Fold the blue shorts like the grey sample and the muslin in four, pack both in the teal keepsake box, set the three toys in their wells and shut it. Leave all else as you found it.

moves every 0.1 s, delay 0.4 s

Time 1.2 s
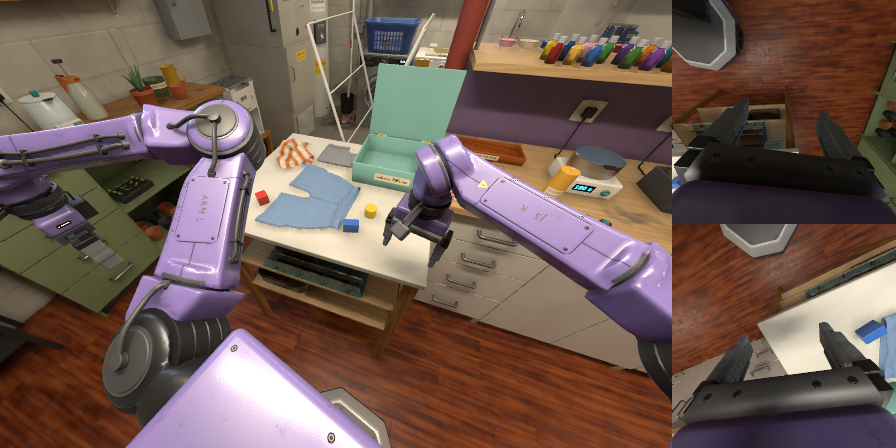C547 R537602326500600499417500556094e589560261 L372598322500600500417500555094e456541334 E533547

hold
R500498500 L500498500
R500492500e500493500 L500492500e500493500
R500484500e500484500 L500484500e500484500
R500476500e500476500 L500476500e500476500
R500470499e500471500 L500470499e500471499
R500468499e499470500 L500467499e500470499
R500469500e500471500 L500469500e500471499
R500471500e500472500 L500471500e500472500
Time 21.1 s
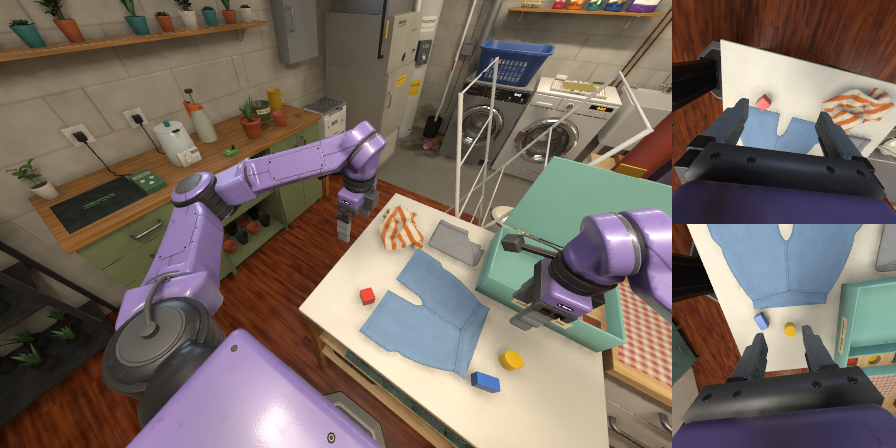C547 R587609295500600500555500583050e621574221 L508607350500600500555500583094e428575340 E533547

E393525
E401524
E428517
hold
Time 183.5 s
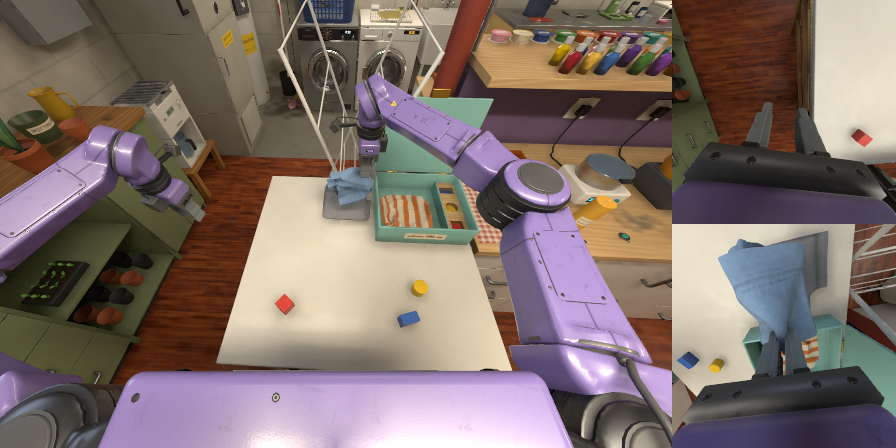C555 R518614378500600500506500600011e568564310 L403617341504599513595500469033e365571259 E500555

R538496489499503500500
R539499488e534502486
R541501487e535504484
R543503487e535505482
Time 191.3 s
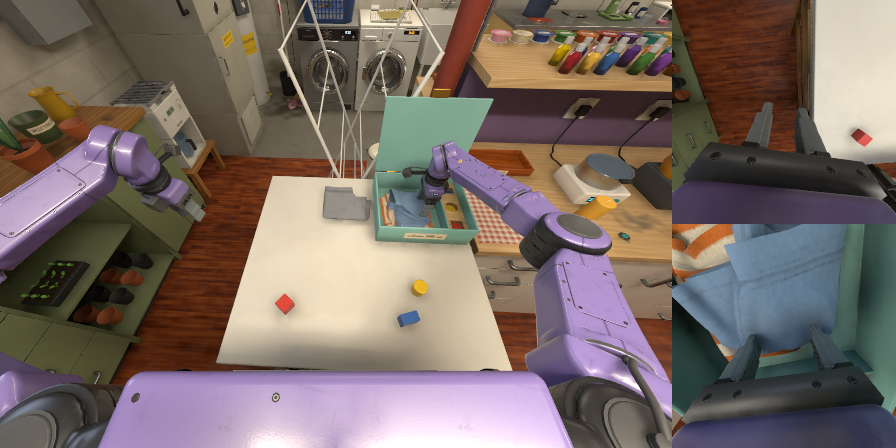C555 R574656380500600500511500599070e594584301 L403617341504599513595500469033e365571259 E500555

R500465491
R500463488
R500460485
R500461484
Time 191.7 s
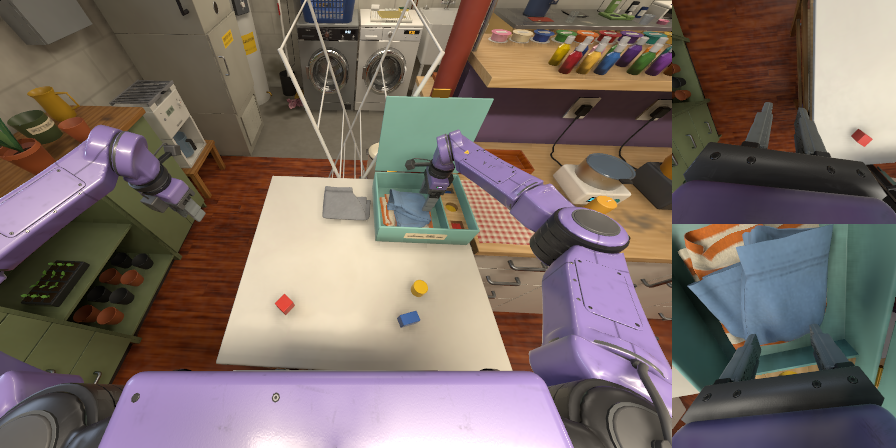C555 R574646380500600500511500599070e597579300 L403617341504599513595500469033e365571259 E500555

R501472488
R500486493
R500496498
hold
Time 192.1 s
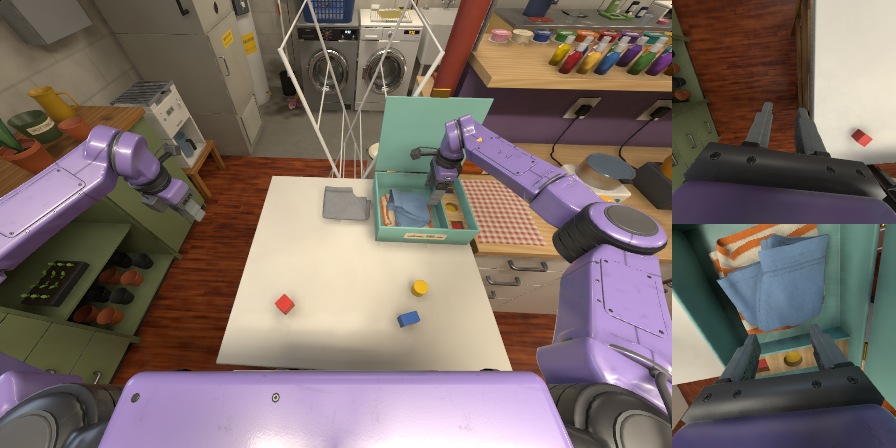C555 R574634376500600500511499599070e601573297 L403617341504599513595500469033e365571259 E500555

hold
hold
R496500480500499500497
R492500461500499500496e526505477
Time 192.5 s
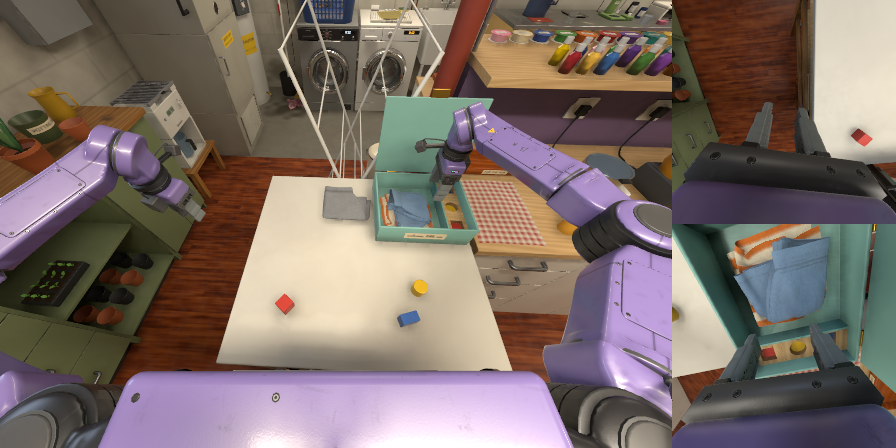C555 R574627373500600500511500599070e604570295 L403617341504599513595500469033e365571259 E500555

R489500446500498500500
R489500443
R489501443499498500500
R488502446499498501496
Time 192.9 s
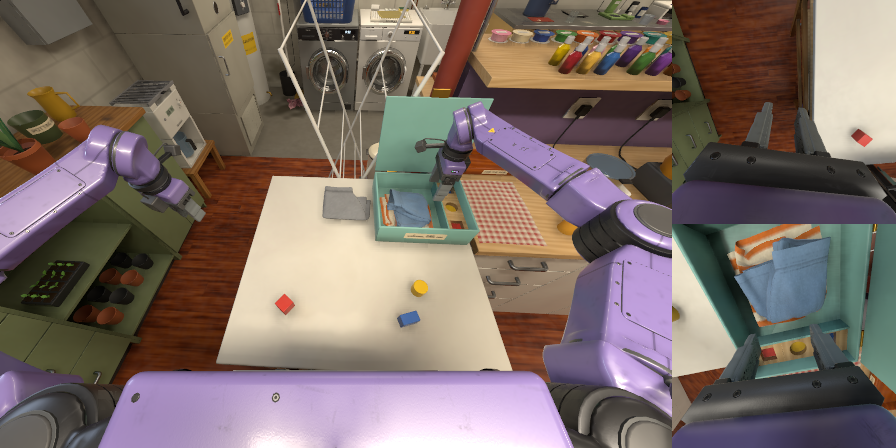C555 R573627370500600500510500599066e608570291 L403617341504599513595500469033e365571259 E500555

R487503448499498501500
R487504449499498500500
R487505449
R486508450499499500500
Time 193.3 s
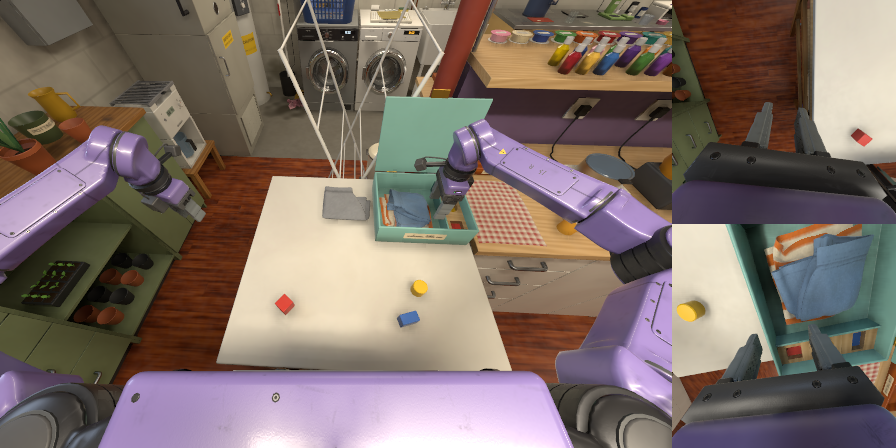C555 R569627351501600500508499600062e617571281 L403617341504599513595500469033e365571259 E500555

R485512450
R485516450499500501497
R485519452
R487520456
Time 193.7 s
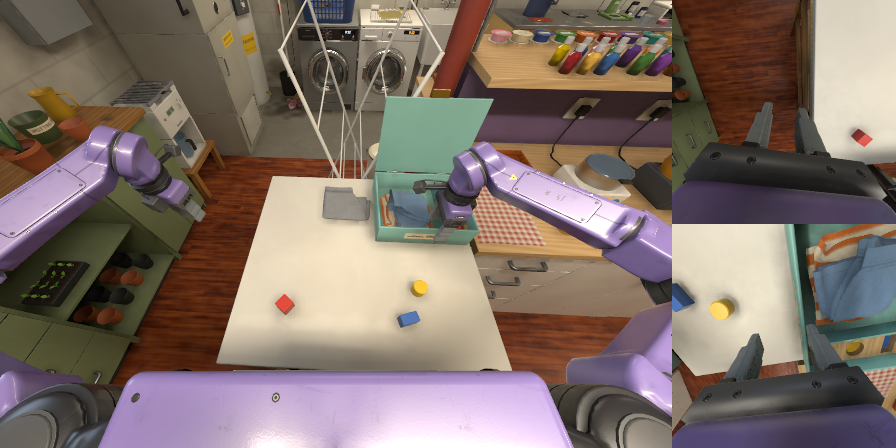C555 R565629334501600500506500600062e623572272 L403617341504599513595500469033e365571259 E500555

R489521463500500500500
R491522471
R494522479
R496522485500500500497
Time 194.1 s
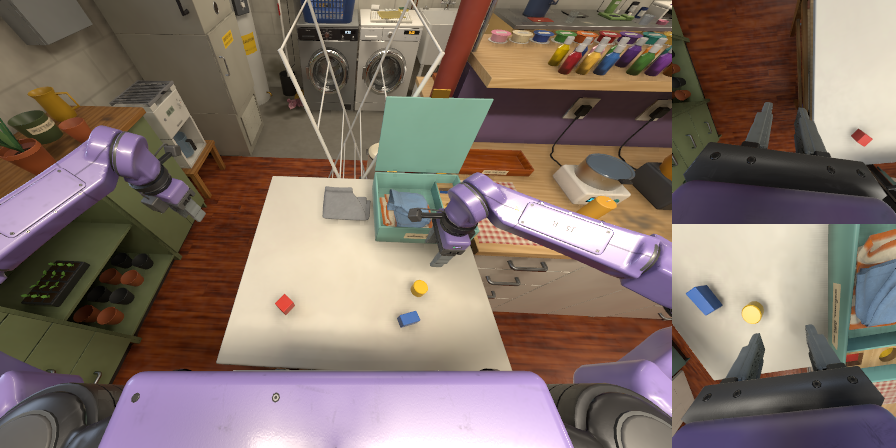C555 R560634317500600500506500600059e626573265 L403617341504599513595500469033e365571259 E500555

R498521491e500509498
R498520494
R499514496
hold
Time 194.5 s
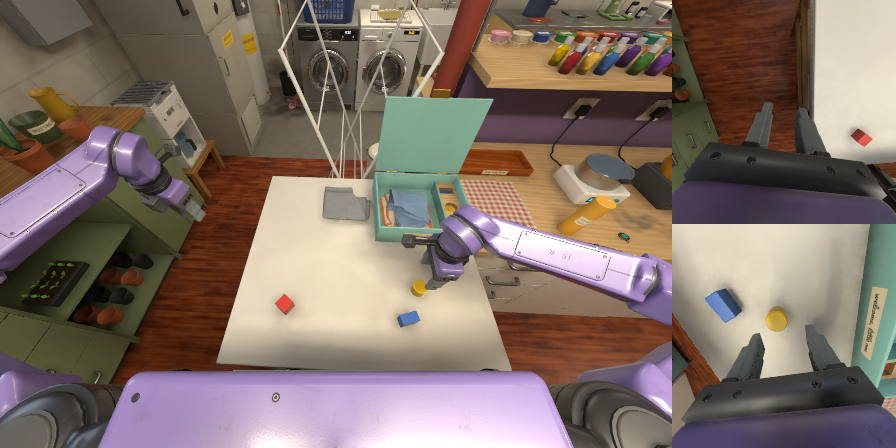C555 R557642308500600500506500600059e627575262 L403617341504599513595500469033e365571259 E500555

R500502499
hold
hold
hold
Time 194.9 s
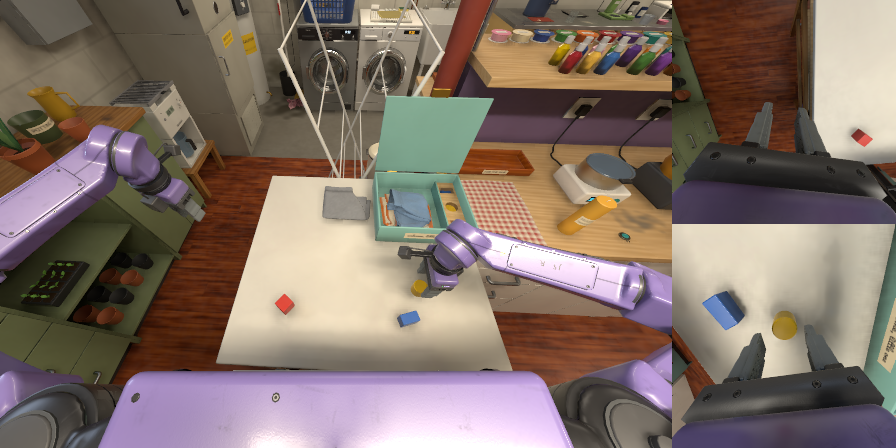C555 R556648305500600500506500600056e627577262 L403616341504599513595501469033e365571259 E500555

hold
R500506501499500500497
R500512501500500500496
R501516501
R501517501
R501517501
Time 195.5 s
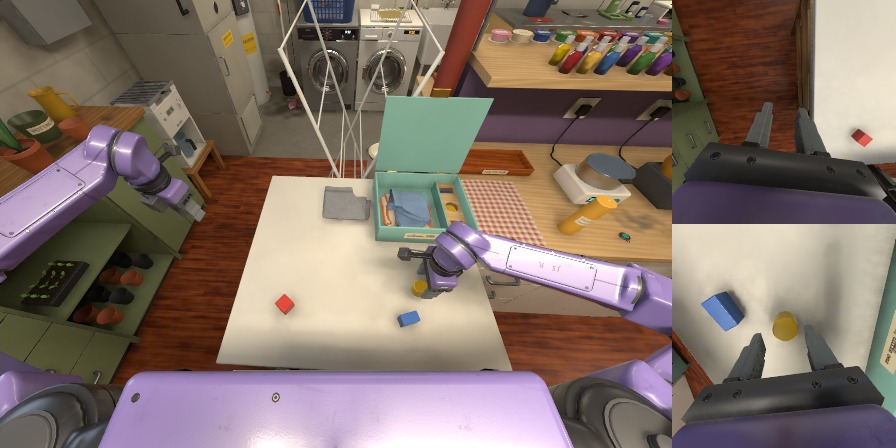C555 R556648305500600500506500600056e627577262 L403616341504599513595501469033e365571259 E500555

R500516500
R500511500
R500506500500500500497
R500502500500500500497
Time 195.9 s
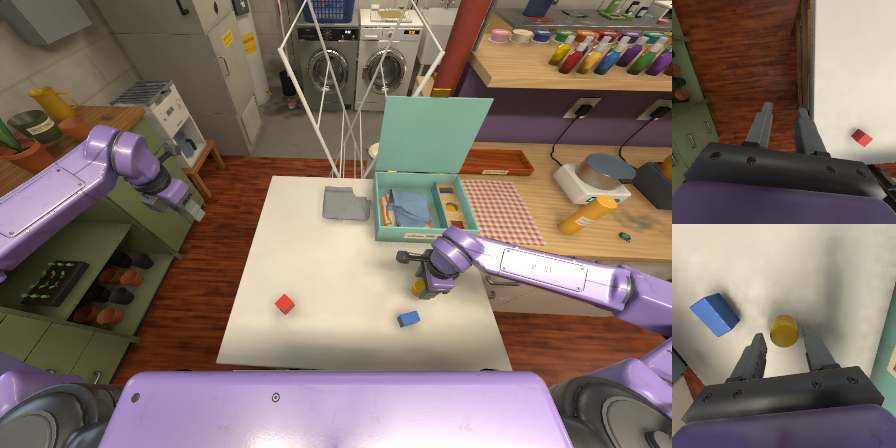C555 R557654306501600500506500600052e626578263 L403616341504599513595501469033e365571259 E500555

R500500500500500500496
hold
R500500500500500500496
R500500500
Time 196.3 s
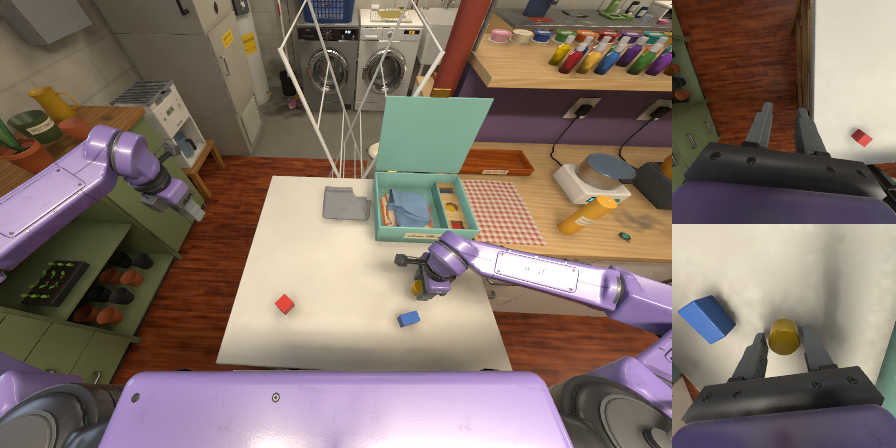C555 R557657306501600500506500600049e626579264 L403616341504599513595500469033e365571259 E500555

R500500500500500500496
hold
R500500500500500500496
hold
